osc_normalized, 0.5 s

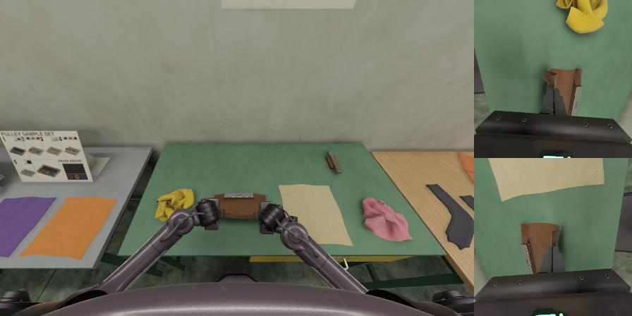R 389 -109 976, 36 0 -93, -93 2 -36, 1. L 402 90 975, 36 -1 -93, 93 -1 36, 2. Base. Head 0 49. Camera 132 -1 1653, 66 0 -75, 0 -100 0

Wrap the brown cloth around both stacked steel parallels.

[0.376, -0.005, 0.107, -0.003, -0.190, 0.000, 0.98, 0.337, 0.000, 0.113, 0.005, -0.192, 0.003, 0.95, 0.000, 0.000, 0.000, 0.000, 0.000]
